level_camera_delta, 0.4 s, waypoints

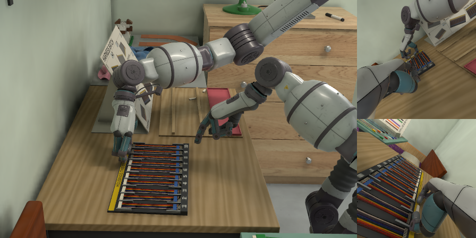R -145 691 1194, -6 100 -5, -11 -6 -99, 15, tips 24 33 133, 26 83 136, 9 54 93. L 150 620 1166, 1 100 -1, 100 -1 -3, 0, tips 44 -96 117, 40 -136 150, 7 -50 81. Base. Camera 697, 1 42 91, 100 -3 0

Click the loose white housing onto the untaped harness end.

R498500500500500501501t499499500i499501500m500500500 L500500500t500500500i500500500m500500500
